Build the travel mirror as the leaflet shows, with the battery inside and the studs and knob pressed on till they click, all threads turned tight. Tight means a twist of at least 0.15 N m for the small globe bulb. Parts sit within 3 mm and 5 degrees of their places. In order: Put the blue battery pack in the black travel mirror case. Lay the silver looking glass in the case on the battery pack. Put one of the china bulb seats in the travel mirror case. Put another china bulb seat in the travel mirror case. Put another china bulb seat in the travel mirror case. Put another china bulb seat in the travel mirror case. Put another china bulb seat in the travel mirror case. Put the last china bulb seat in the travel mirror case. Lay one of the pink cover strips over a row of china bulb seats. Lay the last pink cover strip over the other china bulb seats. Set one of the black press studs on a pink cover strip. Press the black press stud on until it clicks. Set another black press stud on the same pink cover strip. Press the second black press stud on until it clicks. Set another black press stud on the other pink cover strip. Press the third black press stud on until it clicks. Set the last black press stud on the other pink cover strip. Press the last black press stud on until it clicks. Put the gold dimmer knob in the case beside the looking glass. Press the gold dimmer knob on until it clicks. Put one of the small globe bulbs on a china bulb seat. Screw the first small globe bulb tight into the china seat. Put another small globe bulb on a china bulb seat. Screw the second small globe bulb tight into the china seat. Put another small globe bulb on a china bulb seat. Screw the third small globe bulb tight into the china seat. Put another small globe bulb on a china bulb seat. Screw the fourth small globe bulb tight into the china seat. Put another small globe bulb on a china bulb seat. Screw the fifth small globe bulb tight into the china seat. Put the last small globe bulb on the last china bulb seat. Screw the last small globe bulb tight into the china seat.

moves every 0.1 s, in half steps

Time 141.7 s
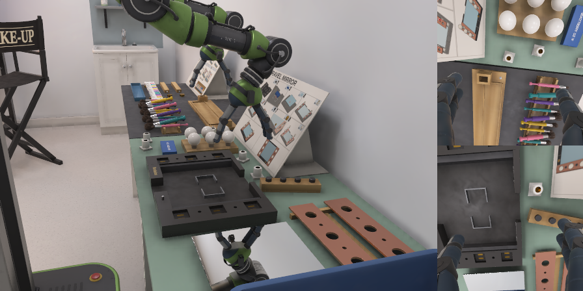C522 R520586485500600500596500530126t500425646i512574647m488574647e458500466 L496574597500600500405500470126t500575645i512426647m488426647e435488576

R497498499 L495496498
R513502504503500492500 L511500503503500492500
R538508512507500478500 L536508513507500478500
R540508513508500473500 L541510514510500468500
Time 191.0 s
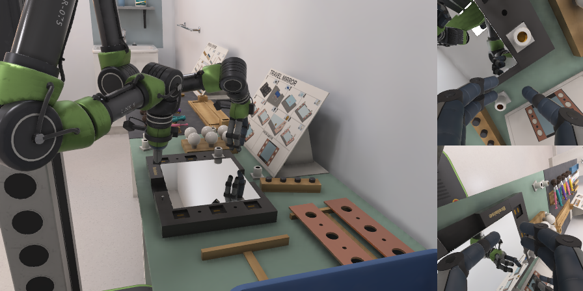C522 R463594478488569572502428569027t500477645i512522647m488522646e427547376 L521604513499600499540501592033t500525645i512476647m488476647e429559520

L592498434504474498500
L569512450501482497500
L544526468
L523528483499496498500
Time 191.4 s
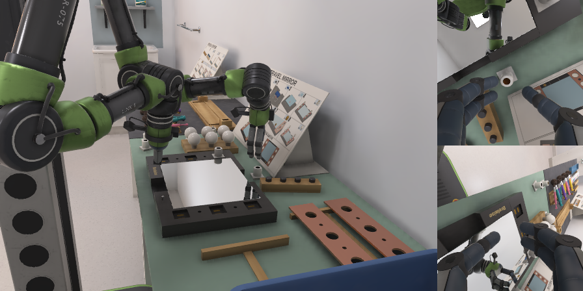C522 R463594478488568572502428569027t500477645i512522647m488522646e427547376 L533606505500600500531500595033t500525645i512475647m488476647e445556514

hold
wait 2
L498500501
hold
L497502499
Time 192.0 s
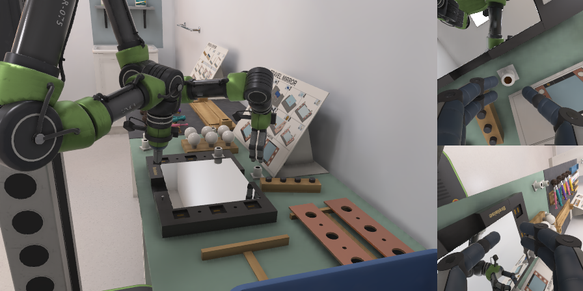C522 R463594478488568572502428569027t500477645i512522647m488522646e427547376 L534608504500600500530500595033t500525645i512476647m488476647e446555514

L497516499
L498532496
L498544496501498502500
L499548498
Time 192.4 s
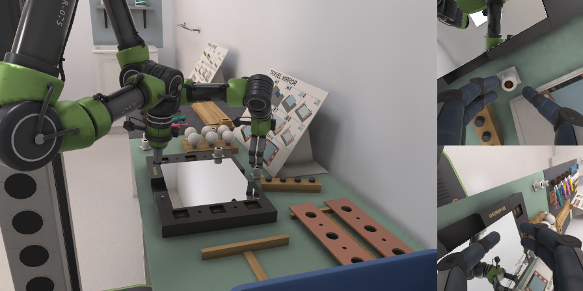C522 R463594478488568572502428569027t500477645i512522647m488522646e427547376 L534614504500600500530500595033t500525645i512475647m488476647e447555514

L497542499
L498534501
hold
L498508501
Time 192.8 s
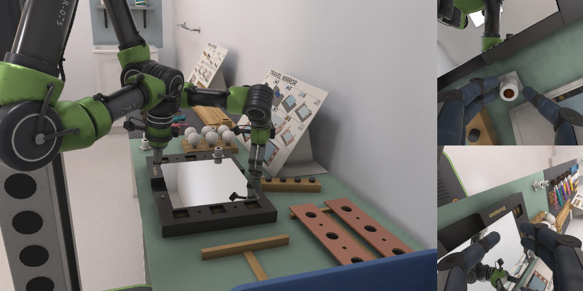C522 R463594478488568572502428569027t500477645i512522647m488522646e427547376 L534619504499600501530500596033t500525645i512476647m488476647e447555513

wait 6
L496498502
hold
hold
hold
Lt500496500i500504500m500504500
Lt500495500i500505500m500505500
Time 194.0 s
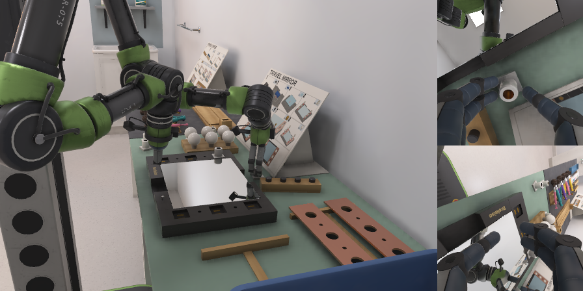C522 R463594478488568572502428569027t500477645i512522647m488522646e427547376 L534619504499600500530500596032t500525645i512476647m488476647e447555513

Li500505500m500505500
Lt500495500i500505500m500505500
Lt500495500i500505500m500505500
Li500505500m500505500
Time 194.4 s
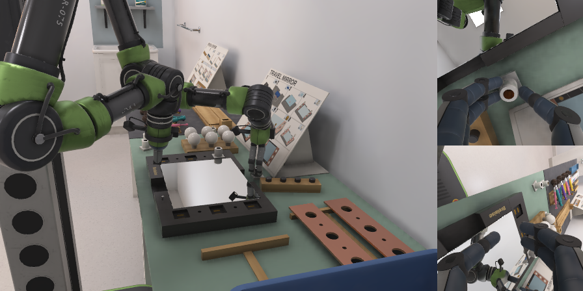C522 R463594478488568572502428569027t500477645i512522647m488522646e427547376 L534619504499600500530500596020t500519646i512482647m488482647e447555513

Lt500501500i500505500m500501500
Lt500495498i500504498m500505498
Lt500489496i500507497m500509497
Lt500485494i500508496m500510496
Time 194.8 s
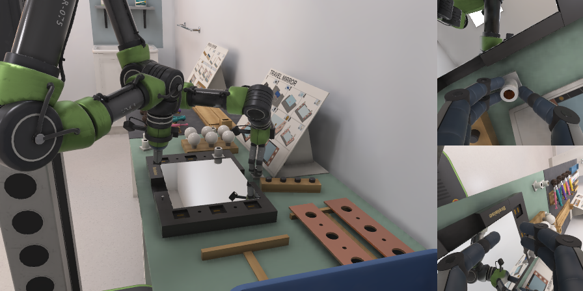C522 R463594478488568572502428569027t500477645i512522647m488522646e427547376 L534619504499600500530500596017t500518645i512484646m488483647e447555513

L498494501t500489496i500506498m500508497
L492470502i500507498
L485440506m500509497
L465410511499498498500
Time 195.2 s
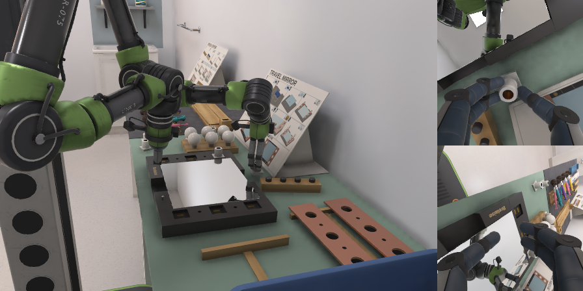C522 R463594478488568572502428569027t500477645i512522647m488522646e427547376 L533613504500600500530500596017t500517645i512484646m488483647e446555514

L440394518
L406402527500496500500t500489496i500509497m500510496
L375424536501496502500t500488496i500510497m500512496
L351456544501494502500t500486495i500511496m500513495
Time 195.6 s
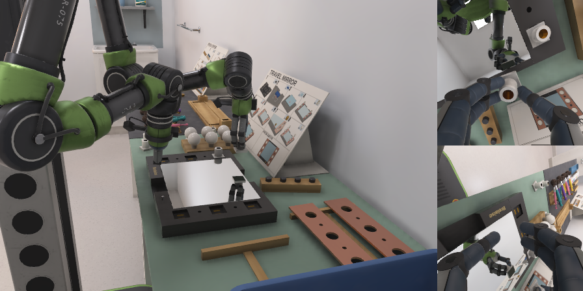C522 R463594478488568572502428569027t500477645i512522647m488522646e427547376 L517598509500600500527500596016t500517645i512484646m488483647e434558518

L342480547499494503500
L346504547499494503500
L359520542t500487495
L384540533501496502500
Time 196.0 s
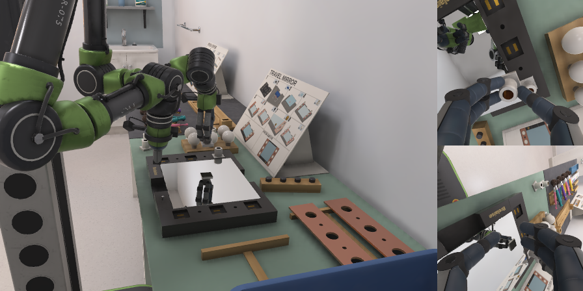C522 R463594478488568572502428569027t500477645i512522647m488522646e427547376 L492599516500600500525500597016t500517645i512484646m488483647e410559526

L412552526t500491497i500507497m500509497
L443556516
L469552510
L486536503
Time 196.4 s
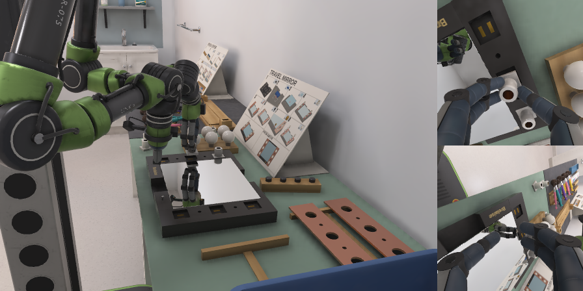C522 R463594478488569572502428569027t500477645i512522647m488522646e427547376 L482607519500600500524500597016t500517645i512484646m488483647e397556530

hold
hold
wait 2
L500500500499496498500
L499502503497492499500
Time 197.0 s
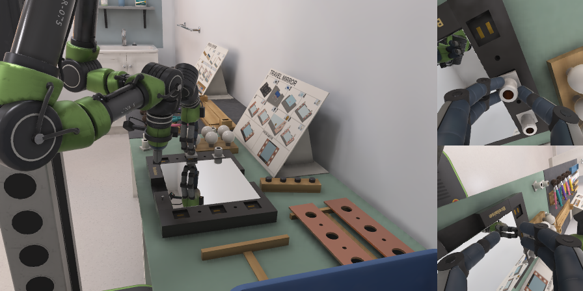C522 R463594478488569572502428569027t500477645i512522647m488522646e427547376 L482609519499600500524500597016t500517645i512484646m488483647e397556530

L499504503497492499500
L498508501
L500510500
L500512500
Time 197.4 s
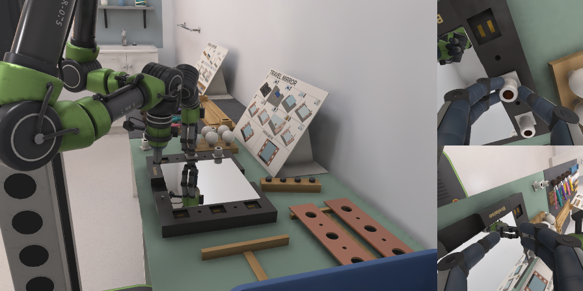C522 R463594478488569572502428569027t500477645i512522647m488522646e427547376 L482610519500600499520501598016t500517645i512484646m488483647e397556530

L500512500
L498514501
L500512500m500510497
Lt500490496i500509497
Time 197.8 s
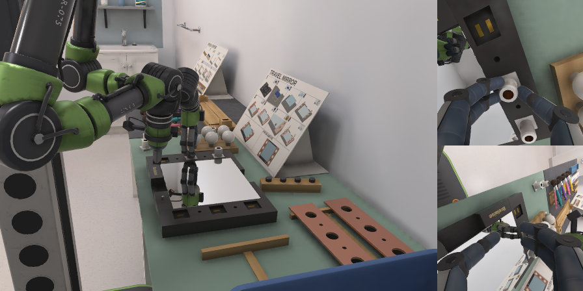C522 R463594478488568572502428569027t500477645i512522647m488522646e427547376 L482612519500600499520501598017t500517645i512484646m488483647e397556530

hold
Lm500511496
hold
Lt500491498i500507498m500509497
hold
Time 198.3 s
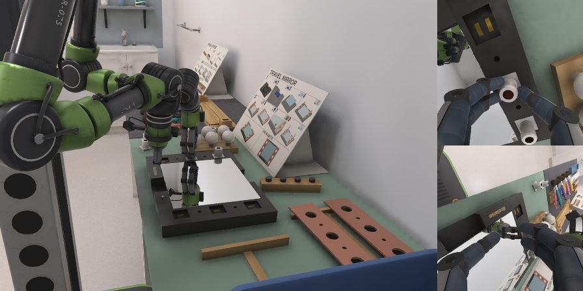C522 R463594478488569572502428569027t500477645i512522647m488522646e427547376 L482613519500600499520501598016t500517645i512484646m488483647e397556530

hold
hold
L500502500
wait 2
Lt500492497i500506498m500507498
Lt500497499i500502499m500503499
Lt500501500i500499500m500499500
Lt500502500i500498500m500498500
Lt500503500i500497500m500497500
Lt500504500i500496500m500496500
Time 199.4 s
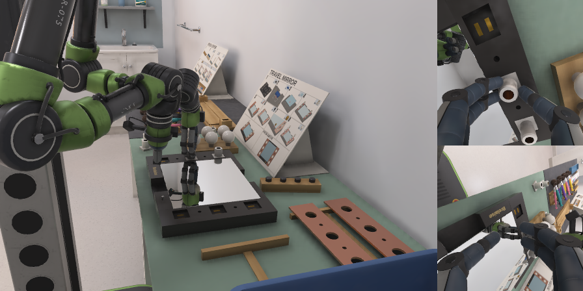C522 R463594478488569572502428569027t500477645i512522647m488522646e427547376 L482613519500600499520501598021t500520646i512482646m488481647e397556530

Lt500507500i500493500m500494500
Lt500505500i500495500m500496500
hold
hold
L501496502
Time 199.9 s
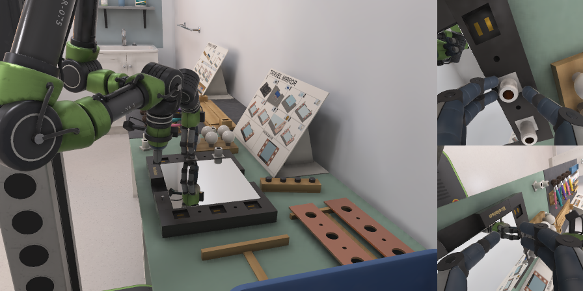C522 R463594478488569572502428569027t500477645i512522647m488522646e427547376 L482613519500600499520501598033t500525646i512476646m488476647e397556530

L503474510500496500500
L504450525500490500500
L512434557500478500500
L517436593500466500500
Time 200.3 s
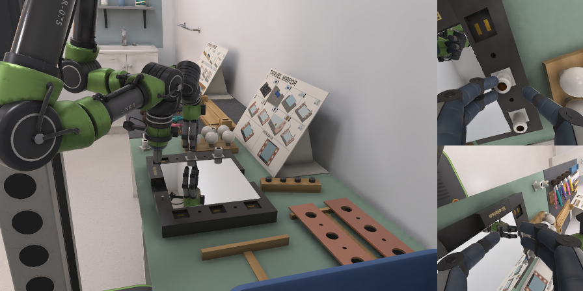C522 R463594478488568572502428569027t500477645i512522647m488522646e427547376 L483607523500600499515501599033t500526646i512476646m488476647e397556528

L526454627500450500500
L530476649500440500500
L532492661501432502500
L533498666504428503500
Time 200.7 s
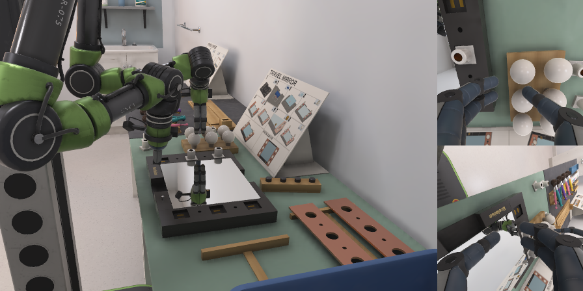C522 R463594478488568572502428569027t500477645i512522647m488522646e427547376 L488601546501600497483503598033t500526646i512476646m488476647e406558520

L533500666504428503500
L532500664504428503500
L530502656503436501500
L529506645503444501500
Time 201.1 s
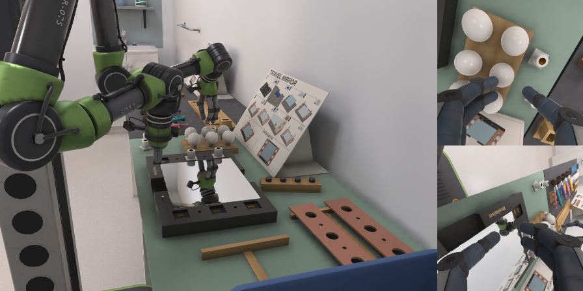C522 R463594478488569572502428569027t500477645i512522647m488522646e427547376 L493601574500600498444502583033t500526646i512476646m488476647e426559524

L524514623503456501500
L519522601503466501500
L512534566503478501500
L507538539
